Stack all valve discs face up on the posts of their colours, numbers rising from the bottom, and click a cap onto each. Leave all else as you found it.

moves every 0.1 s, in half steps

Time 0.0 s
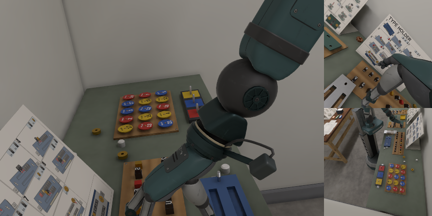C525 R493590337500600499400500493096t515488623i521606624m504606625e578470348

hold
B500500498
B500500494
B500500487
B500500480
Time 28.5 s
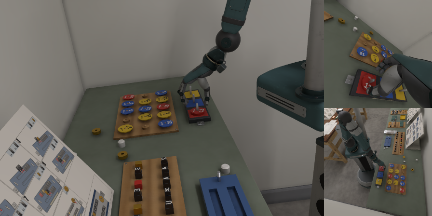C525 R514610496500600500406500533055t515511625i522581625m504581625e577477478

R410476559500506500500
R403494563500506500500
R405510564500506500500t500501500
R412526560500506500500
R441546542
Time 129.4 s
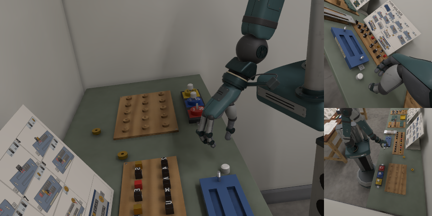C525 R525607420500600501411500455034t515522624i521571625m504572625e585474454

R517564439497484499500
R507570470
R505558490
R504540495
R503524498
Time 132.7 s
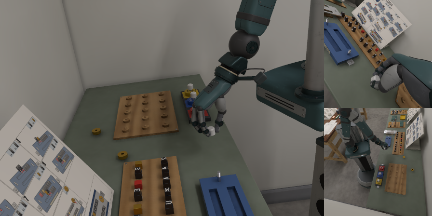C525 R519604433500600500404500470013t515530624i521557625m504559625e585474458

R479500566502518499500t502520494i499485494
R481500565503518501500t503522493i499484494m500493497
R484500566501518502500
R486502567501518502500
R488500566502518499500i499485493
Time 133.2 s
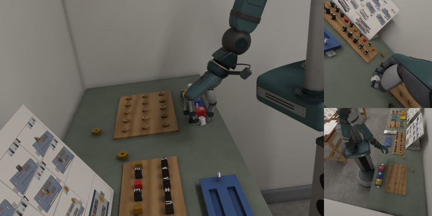C525 R515604449500600500401500486012t515530624i521556626m504558625e584474462

R490500565502518499500
R491500566500518500500
R494500567501518502500
R496500568501518502500
R498500571502520499500
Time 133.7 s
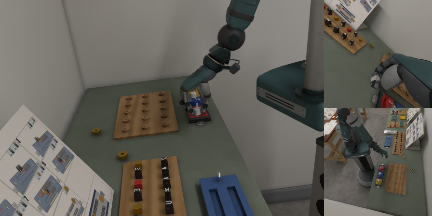C525 R513604465500600500400500503012t515530624i522555625m504558625e584474466

R503500590502524499500
R508500610500530500500
R515502617501534502500
R519506610501532502500
R516518584502522499500
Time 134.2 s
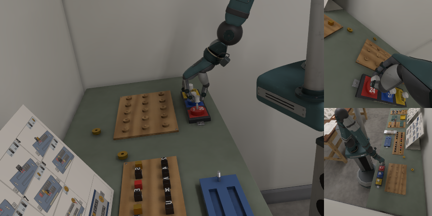C525 R516605490500600500404500529012t514530624i522555625m504558625e584474473

R507526554502514499500
R501520529
Rt503520494i498488495m501494498
Rt503516495i498490496m501496498
hold
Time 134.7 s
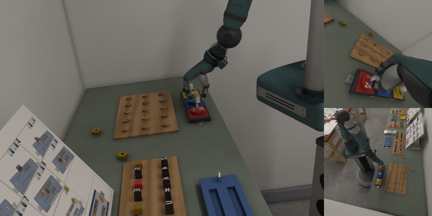C525 R517608495501600500406500533013t515530624i521556625m504559625e580476477

Rt503518494i499488495m500495497
R497500499t503519494i499487495
R495500496500498500500m500494498
R495502496t503519494
R497506499
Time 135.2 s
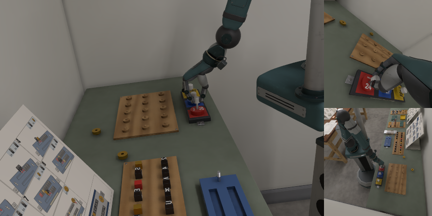C525 R516608495501600500405500532012t515530624i522556625m504559625e580476477

R500510500
R500512500
R502516499
R500518500
R500518500
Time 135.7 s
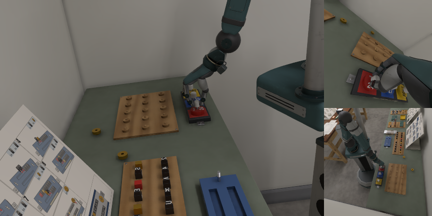C525 R516612495501600500405500532012t515530624i522556625m504558625e576478478

R500518500
R503516501t502521493i498486494m500494497
R501518502500500500500t502524492i498484493m500493497
Rt502527490i498483492
R503512501t502528489i499483492m501493497
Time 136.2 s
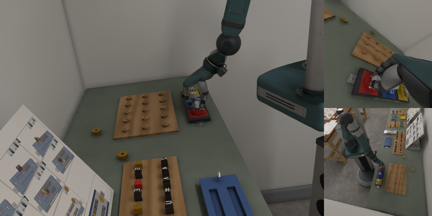C525 R516613495500600501405500532012t516529624i520555625m504557624e574479479

R503498501
R504486502
R501486502
hold
hold
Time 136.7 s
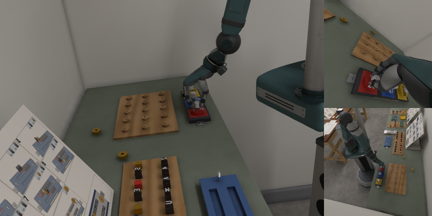C525 R516613495501600500405500532011t517531624i523556625m504558625e575478478

hold
R500490500t501514496i498491496m500496498
R500492500t500501500i500500501m500499500
Rt500498500i500502500m500502500
Rt500496500i500504500m500504500
Rt499491499i501516500m500511499
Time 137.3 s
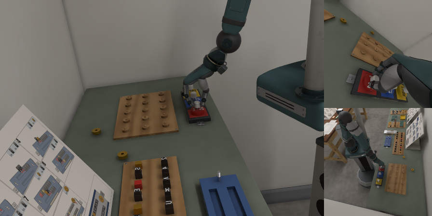C525 R516612495500600501405500532019t517526624i524560626m504562625e576478478

R500496500t499500500i500506500m500503500
R500474500t499491500i499513500m500512501
R500444500t499485500i498517499m500516500
R502416499t499486500m500516500
R502404499i498509500m500510500
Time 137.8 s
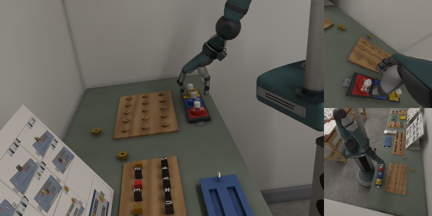C525 R516599495500600501405500532057t515511624i522583625m504582625e587473474

R500416500
R500440500
R500468500
hold
hold
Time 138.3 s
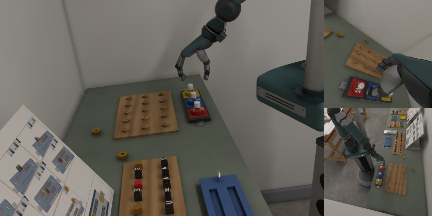C525 R516588495500600500405500532060t515509624i521584626m504584625e601470469

hold
hold
R499500498
hold
R499500498
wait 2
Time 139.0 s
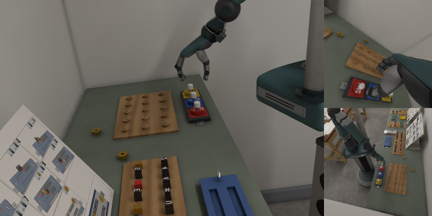C525 R516588494500600500405500532060t515509624i521584626m504584625e600470470

hold
hold
hold
hold
hold
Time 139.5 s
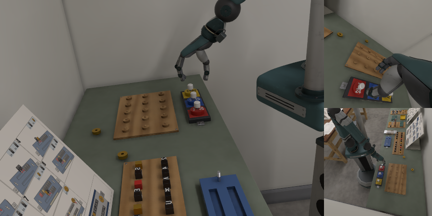C525 R516588494500600500405500532060t515509624i521584626m504584625e600470470

done
